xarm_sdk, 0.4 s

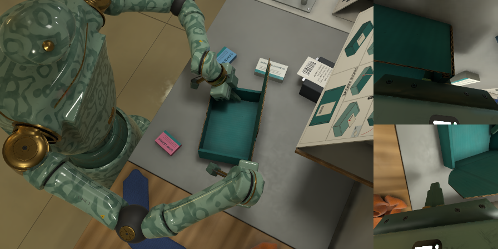R 640 -160 139, 3 29 -96, 1 96 29, 0. L 560 150 22, 50 1 -87, 0 100 1, 9. Base. Camera 636 -414 1161, -18 35 -92, 97 23 -10
right.set_servo_cartesian([640.4, -160.1, 139.3, 163.2, 1.7, 178.9])
right.set_gripper_position(0)
left.set_servo_cartesian([560.0, 150.5, 21.5, 179.4, 29.8, 179.8])
left.set_gripper_position(70)
base.move(0.0, 0.0, 0.0)

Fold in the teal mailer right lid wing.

right.set_servo_cartesian([654.1, -127.2, 141.1, 163.3, 0.1, 179.2])
left.set_servo_cartesian([561.1, 150.3, 15.0, 179.0, 30.7, 180.0])
left.set_gripper_position(0)
